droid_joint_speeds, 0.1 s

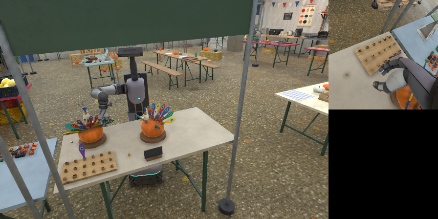R joints 105 39 88 68 -94 -92 93, 608 -191 268, -5 45 -89, 46 -78 -42, 26, tips 12 20 104, 20 59 105, 5 59 105, -9 34 55. Torso joints 771. Base. Camera 1842 119 936, -90 7 -43, 10 99 -5

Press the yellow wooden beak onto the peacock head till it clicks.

[0.01, -0.49, -0.27, -0.07, -0.37, 0.39, -0.57, 0.67, 0.000, 0.000, 0.000, 0.000, 0.000, 0.000, 0.000, 0.000, 0.000, 0.000, 0.000, 0.000, 0.000, 0.000, 0.000, 0.00]
